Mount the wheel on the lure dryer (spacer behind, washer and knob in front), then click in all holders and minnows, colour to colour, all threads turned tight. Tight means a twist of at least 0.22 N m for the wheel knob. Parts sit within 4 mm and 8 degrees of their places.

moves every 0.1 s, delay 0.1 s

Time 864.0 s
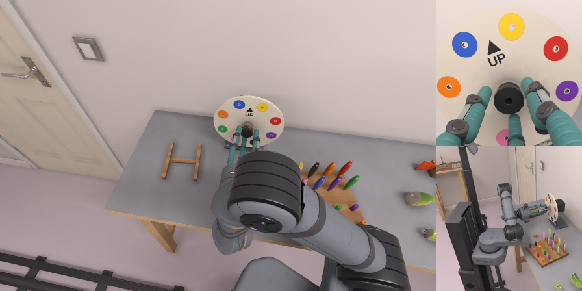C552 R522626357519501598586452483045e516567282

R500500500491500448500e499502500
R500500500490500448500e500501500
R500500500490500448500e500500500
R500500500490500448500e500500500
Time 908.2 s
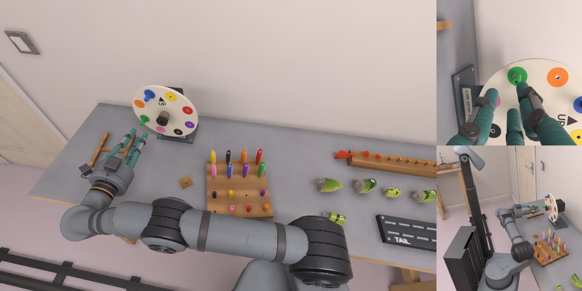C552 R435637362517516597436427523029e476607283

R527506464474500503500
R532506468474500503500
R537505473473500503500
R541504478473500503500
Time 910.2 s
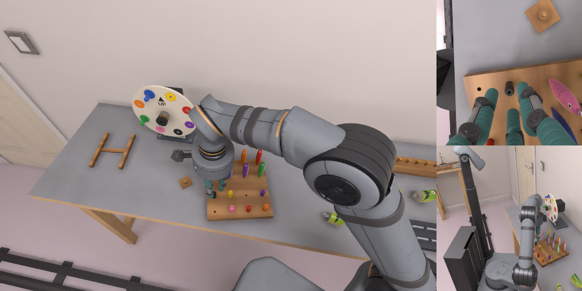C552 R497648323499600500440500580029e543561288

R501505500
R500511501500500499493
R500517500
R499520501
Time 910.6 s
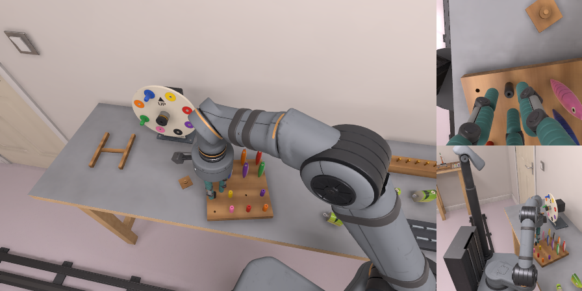C552 R497651324500600500440500580026e542562289

R500517500
R500510499500500501478
R500504500
R501502500
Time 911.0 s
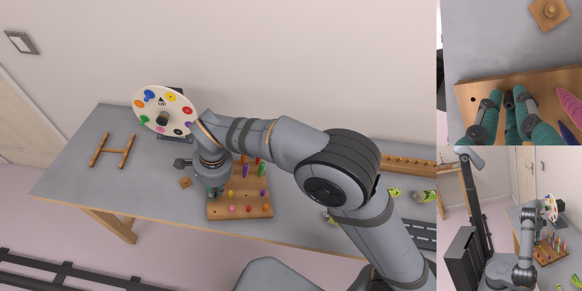C552 R497657323500600500440500580015e541564289

hold
hold
R500495500
R500488501501500499500
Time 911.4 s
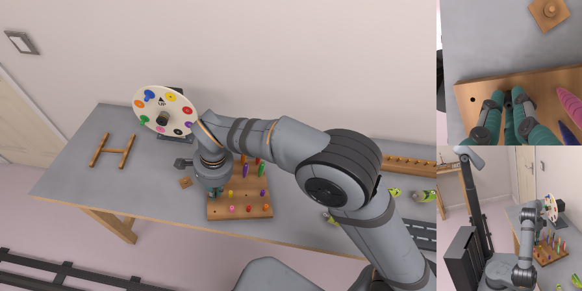C552 R497657323500600500440500580013e541564289

R497482503502500499500
R493480505504500499500
R487480509512499498500
R481482513519499496500
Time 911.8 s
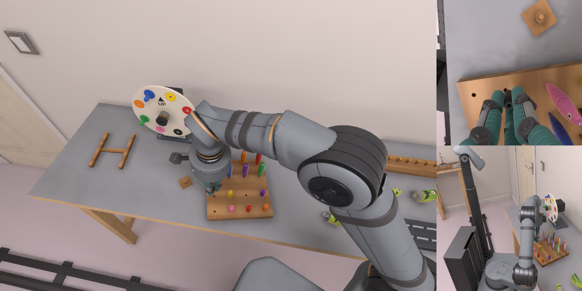C552 R495649325501600505440496580012e541562288

R476483514524499495500
R473486517526499495500
R471491519527498495500
R470495520527498494500
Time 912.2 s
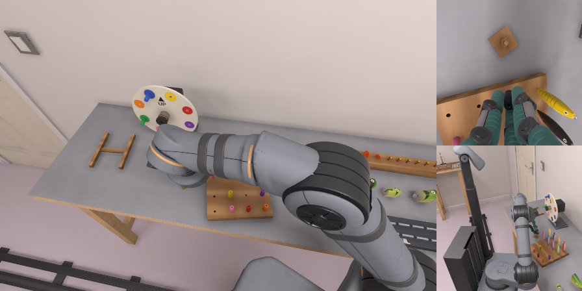C552 R485643332507592539438474574012e534562282

R471500521527498494500
R473505522527498495500
R477508524528499495500
R479509525527499494500
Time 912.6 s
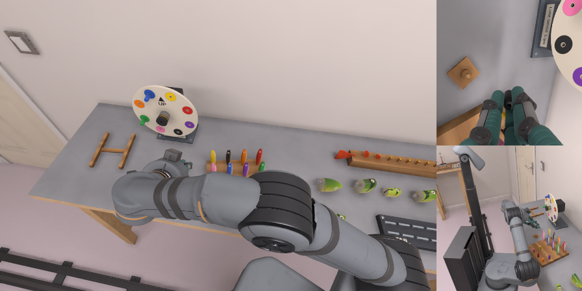C552 R473643341514569571433453558012e519571277

R480508528527498494500
R483508530527498494500
R487506530527499494500
R488505530526499494500
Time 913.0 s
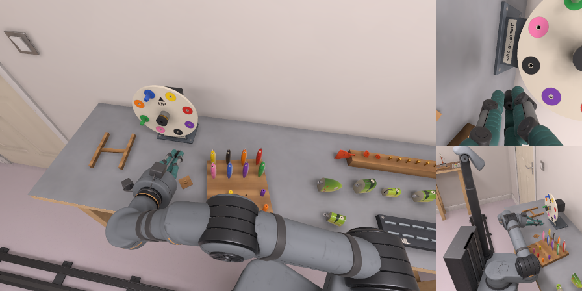C552 R465646354517534592428441535012e504589277

R491503528522499495500
R495502525518499496500
R499501519512500497500
R500501514506500498500
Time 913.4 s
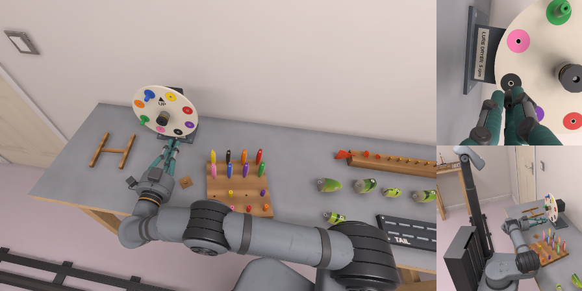C552 R461647365518504598423438517012e495608282

R500500508
hold
R501500500
hold
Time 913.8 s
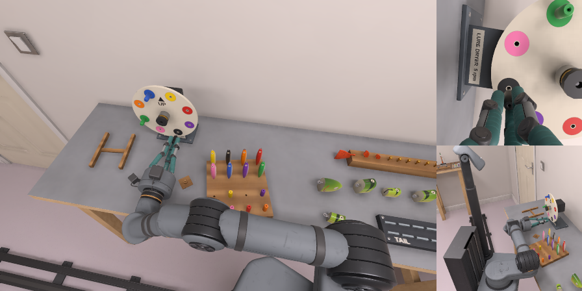C552 R461647368518501598423438514012e494612285

hold
R501500502
R501500503
R502500505
R501501505
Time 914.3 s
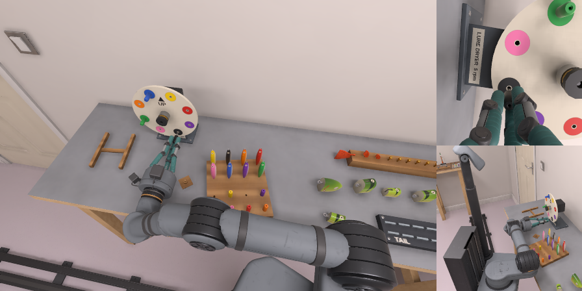C552 R462647368518501598423438515012e495612285

R501501506
R501500506
R502500508
R502500509
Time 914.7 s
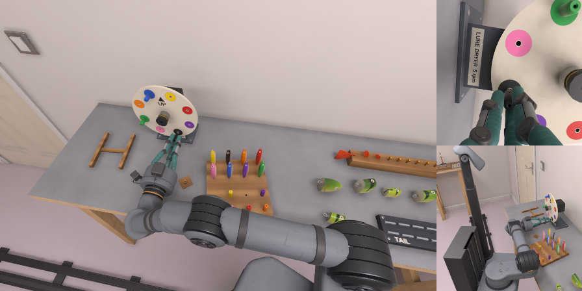C552 R462647371518501598423438514012e495612287

R502500508
hold
hold
R503501509
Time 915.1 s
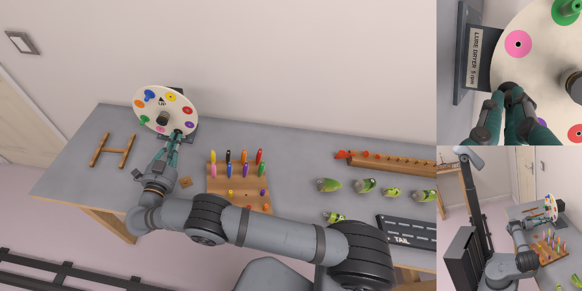C552 R462647373518501598423438515012e495612288

R504501513
R505501516
R506501518500500500500
hold
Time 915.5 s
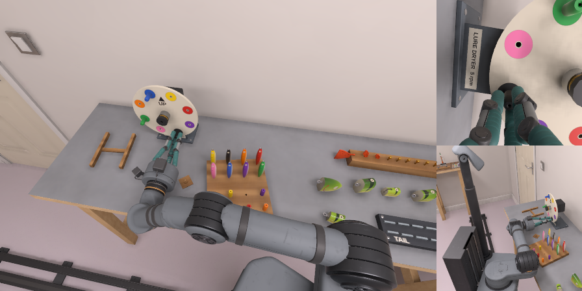C552 R463647375518501598423438514013e495612290

hold
R504501510
R503501505
R502501500
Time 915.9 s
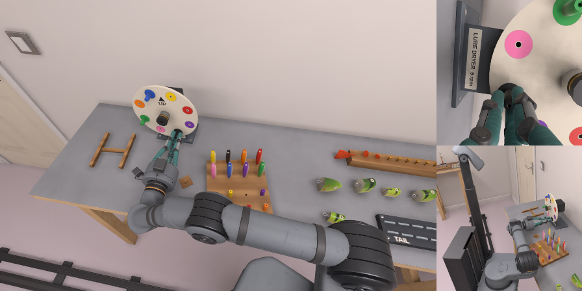C552 R462647374517501598423438514012e496612289

R501500497
R501500496
hold
hold
R501500496500501500516
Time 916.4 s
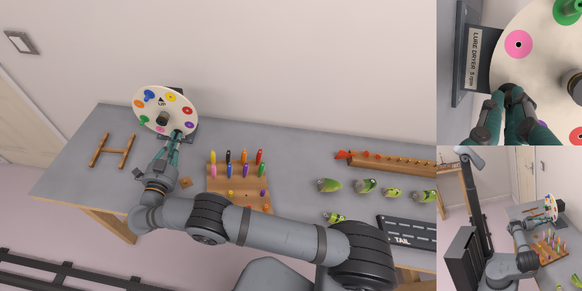C552 R463647373517500599422438514012e496612288

hold
R500500496
hold
hold
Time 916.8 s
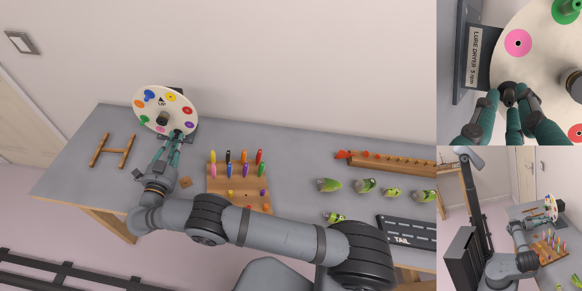C552 R462647373518500598422438514029e495612288

hold
R499500496
R498500490
R499497481498499501500
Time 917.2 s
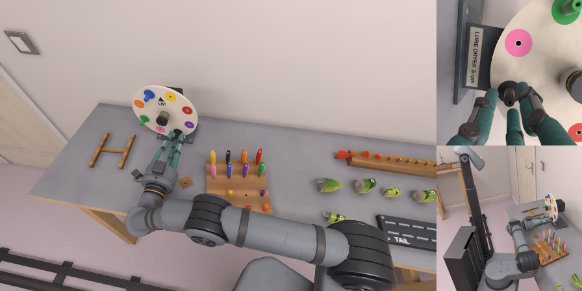C552 R462647371518501598423438514029e495612287

R503492472493500501500
R508486467486500501500
R511483466480500502500
R515481466476501503500
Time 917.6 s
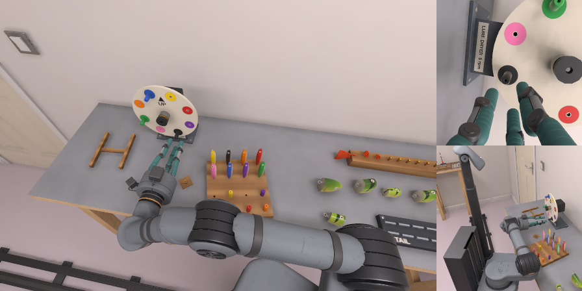C552 R464643359517515597423440522029e499602280

R518480467474501503500
R520481468473500503500
R524483469473500503500
R528487470474500503500
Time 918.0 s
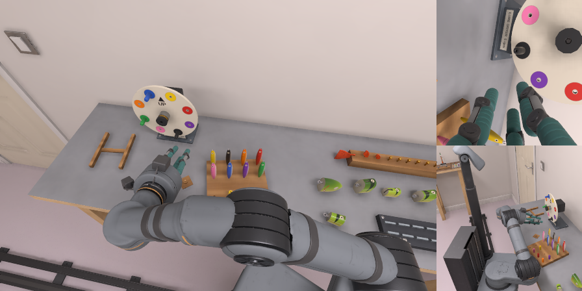C552 R472635345514551585426449543029e513577274

R532493472474500503500
R535500473473500503500
R536506474473500503500
R536511475473499504500
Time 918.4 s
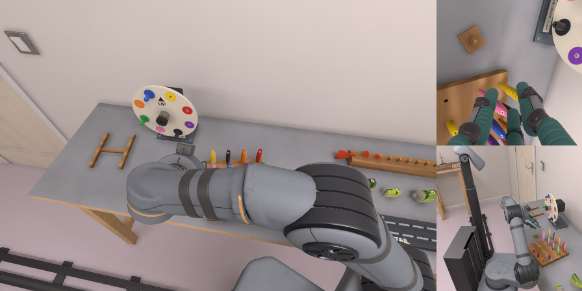C552 R486633332510580560427465559029e531560273

R535515475473499504500
R533518475474499503500
R531520475474499503500
R527519477477499504500
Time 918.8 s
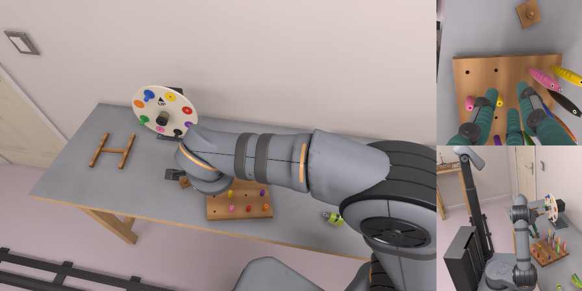C552 R500640321505597526427486567029e546553275

R523517479481500504500
R518514483486500502500
R511511489
R506508495497500500500
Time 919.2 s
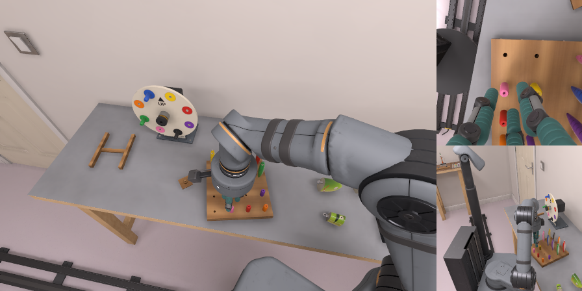C552 R509646312500600502427499568029e553552278

hold
R501501500
hold
hold
R500505500
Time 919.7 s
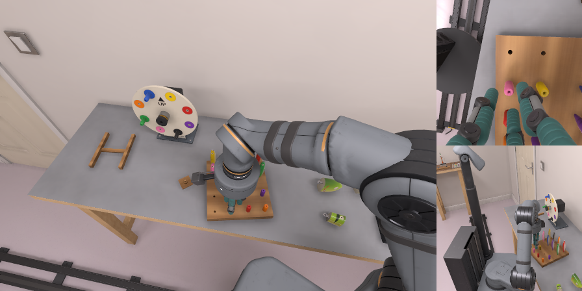C552 R510648311500600500427500568029e554552278

R500511500500500500493
R500517500
R500520500
R500515500
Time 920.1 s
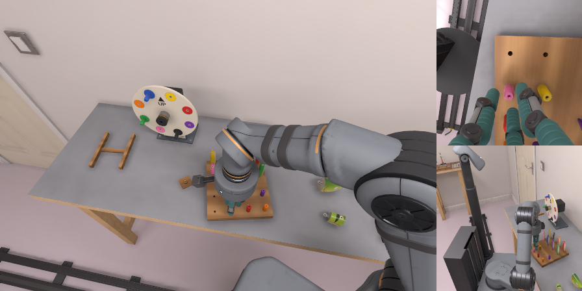C552 R510652312500600500427500568023e552554279

R500509500500500500478
R500504500
R500502500
hold
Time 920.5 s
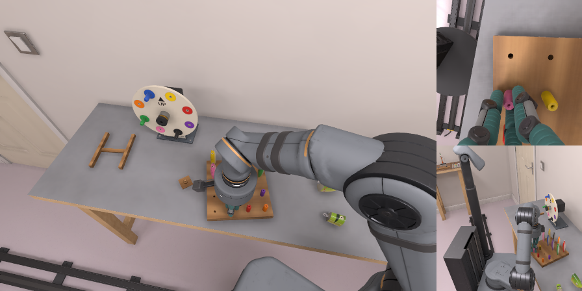C552 R510657311500600500427500568014e551555280

hold
R500495500
R500488501
R496483505501500500500
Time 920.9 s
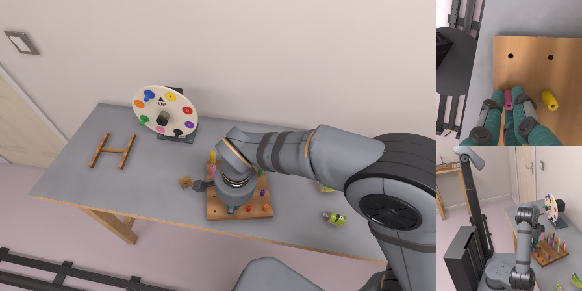C552 R510656311500600500427500568013e551555279

R489483509503500500500
R478484518511499498500
R468485526519499496500
R460487528525499495500
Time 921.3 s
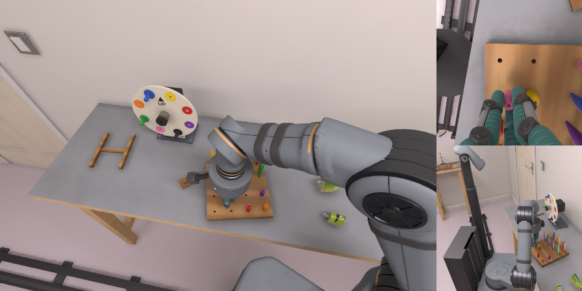C552 R505649316501600507427496568012e549554279

R455489529527498495500
R452493527528498495500
R451498524528498495500
R450502521529498495500
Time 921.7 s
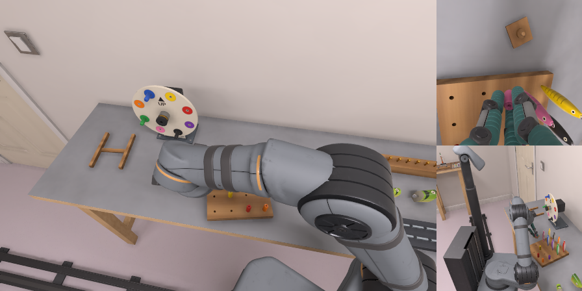C552 R487645328509590542424478562012e533559278

R450506520529498495500
R452509522528498495500
R454509526528498495500
R458507531528498494500
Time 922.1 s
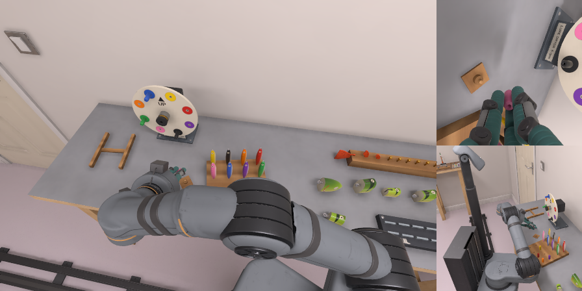C552 R467647337514565575421462548012e510575275

R461505536528498494500
R467502541528498494500
R474499544527499494500
R482497542523499495500
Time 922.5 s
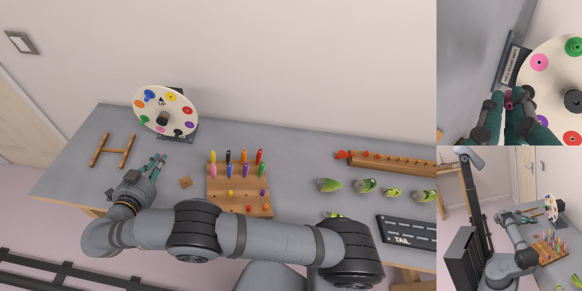C552 R450648353518529594416454530012e488598278

R489497537518498496500
R496498528512498497500
R500500518
R501500509
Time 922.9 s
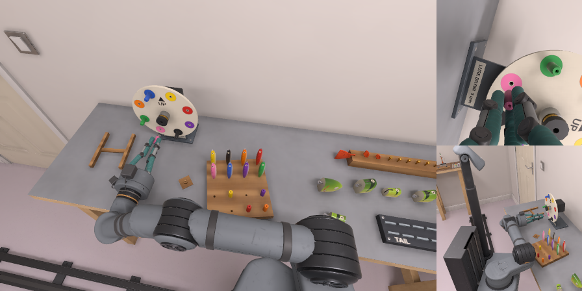C552 R445647368519502598414453517012e480614286

R501500503
hold
hold
R500500502
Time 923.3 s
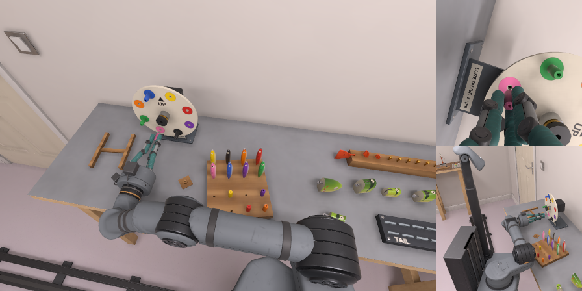C552 R445647371518501598413453516012e480615287

R500500505501501500500
R500500505
R500500505
R501500506
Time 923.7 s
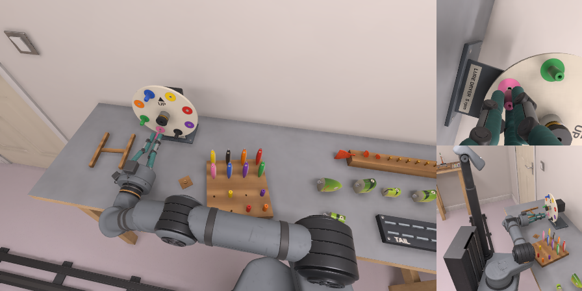C552 R445647372519500598413453516012e480616288

R501500507
R501501508
R501500509
R501500508
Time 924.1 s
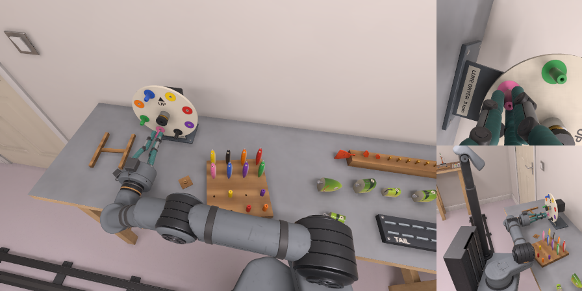C552 R445647375519500598413453517012e480616290

hold
hold
R502501509
R504501514
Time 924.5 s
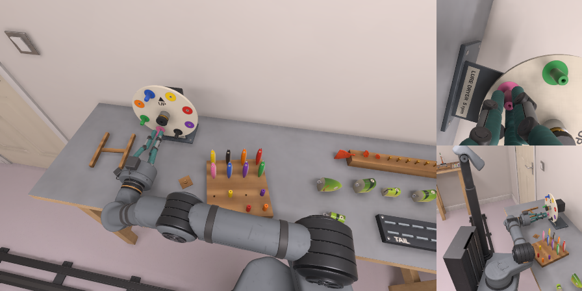C552 R445647376519500598413453517012e480616291

R505501516
R505502518
R505502515
hold
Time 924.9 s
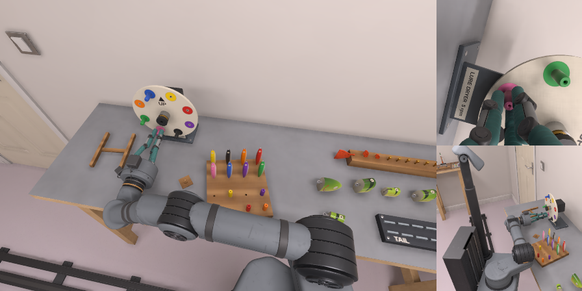C552 R446647378518500598413453516012e480617292

R503501511
R502501506
R501501501
R500501498
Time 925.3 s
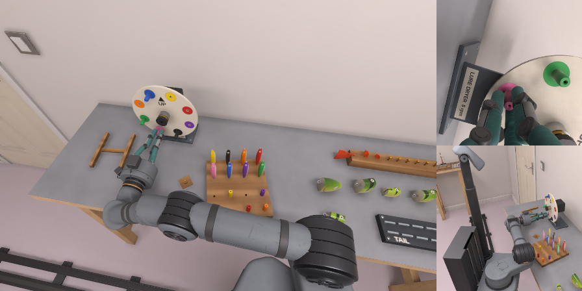C552 R446647377518500598413453516012e480616291

R500501497
hold
hold
R500501497500500500516
hold
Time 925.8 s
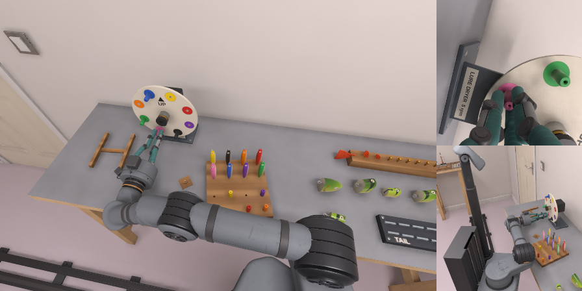C552 R446647376518499598413453516012e480616290

hold
hold
hold
hold
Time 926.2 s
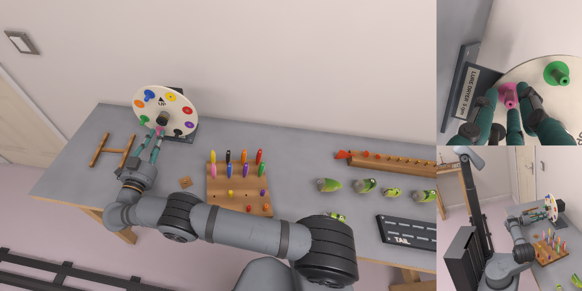C552 R446647376518499598413453516029e480616290

R499499497
R498500490
R497500478497500500500
R498500465492500501500
R503499457486501502500
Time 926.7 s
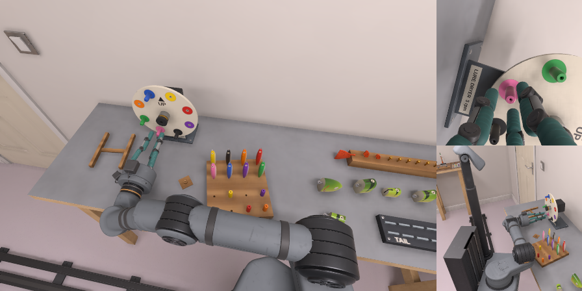C552 R445647371518501598413453517029e480615287

R510498454479501503500
R518496456475500503500
R526494459474500503500
R531491463473500503500
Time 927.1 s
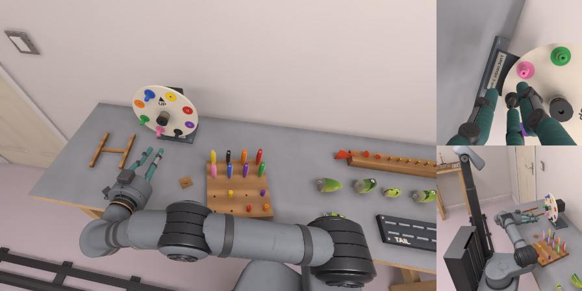C552 R449646352517529594415456529029e488597278

R534489467473500504500
R538488471473501504500
R541487475473500503500
R543488480473500503500
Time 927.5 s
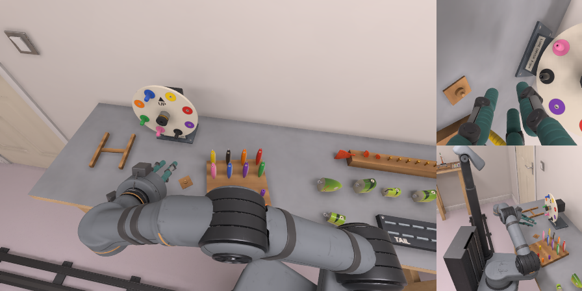C552 R463642337514563576417466543029e508575275

R546491484473500503500
R547495488473499504500
R548500490474499504500
R548506491474500504500
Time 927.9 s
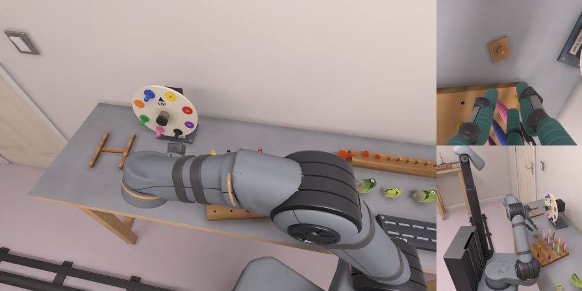C552 R482638329508588547417480552029e531559278

R546512493474500504500
R541515494476499504500
R535516494481499503500
R525515495487500502500
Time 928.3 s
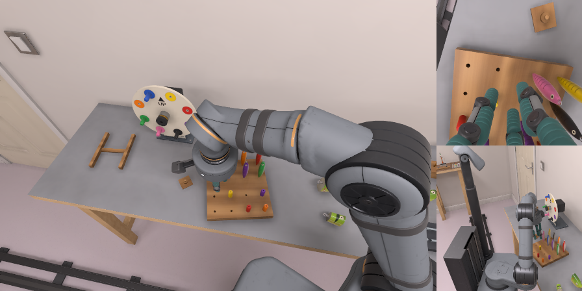C552 R502642325502599512417495556029e547554284

R516512497494500501500
R509508499498500500500
hold
hold
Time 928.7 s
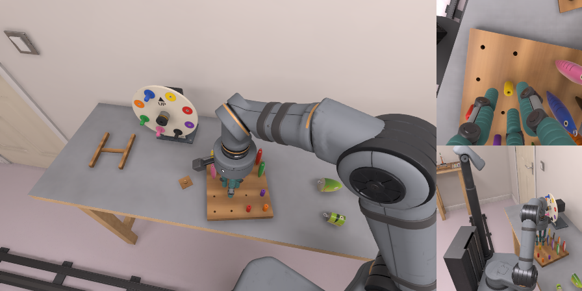C552 R510648324499600500417499556029e551554286

hold
R500505500
R500511500500500500493
R500518500
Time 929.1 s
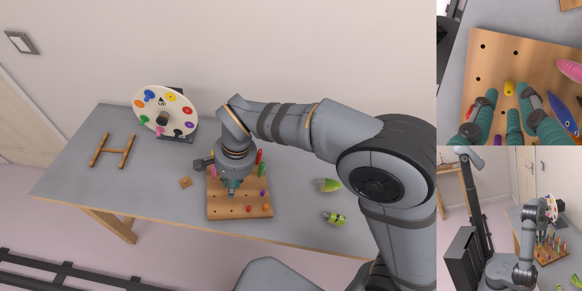C552 R510649324500600500417500556029e551555287

R500520500
R500516501
R500509500500500500478
R500505500
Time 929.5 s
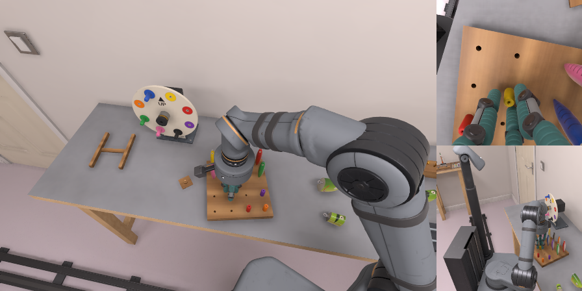C552 R510656324500600500417500556022e549557288

hold
R500501500
hold
hold
